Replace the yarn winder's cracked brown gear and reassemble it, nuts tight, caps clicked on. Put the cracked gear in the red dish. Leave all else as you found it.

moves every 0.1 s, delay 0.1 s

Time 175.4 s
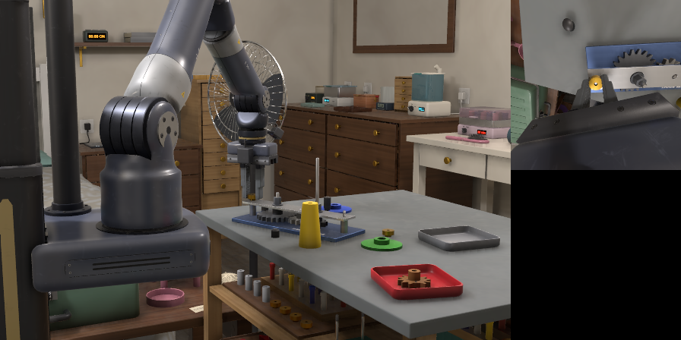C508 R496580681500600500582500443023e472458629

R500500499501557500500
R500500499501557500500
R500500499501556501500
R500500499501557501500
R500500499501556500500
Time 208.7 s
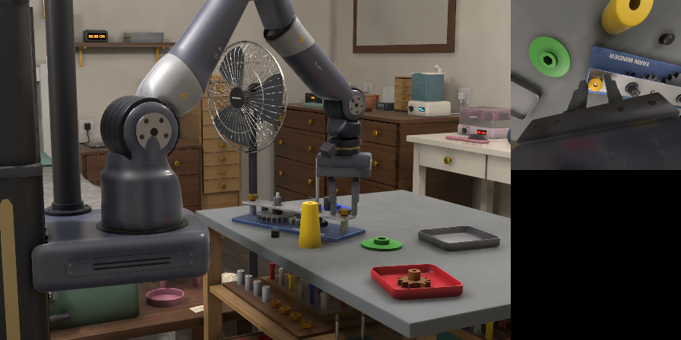C508 R544580636500600500401500513033e496458606

R500500499500443500500
R499500499500443500500
R499499499500443500500
R500499500500443500500
R500499500500443500500
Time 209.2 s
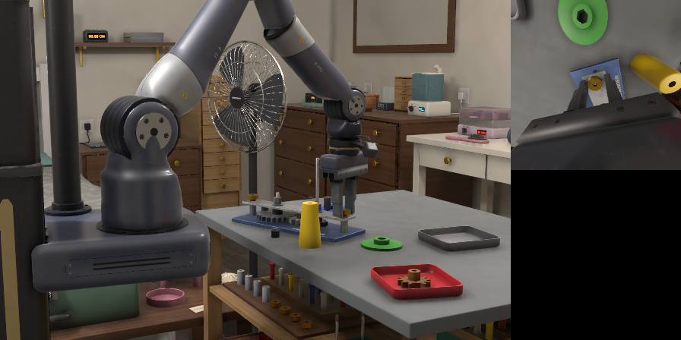C508 R544580636500600500441500419033e496458606

R499500499499443500500
R499499499499443499500
R500499499500444500500
R500499499500444500500
R500500499500443500500
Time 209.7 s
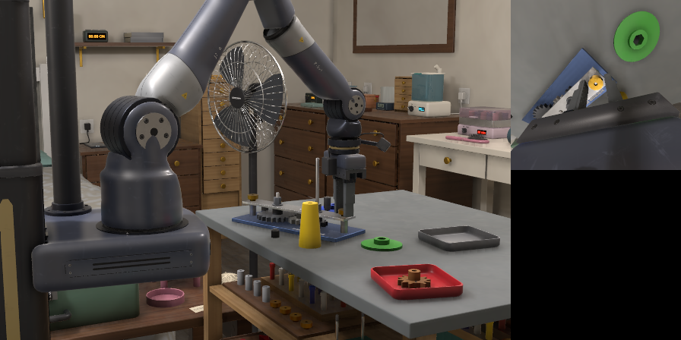C508 R544580636500600500543500410033e496458606

R499500499500443500500
R499499499499443500500
R499499499499443500500
R500499500500443500500
R500500499500443500500
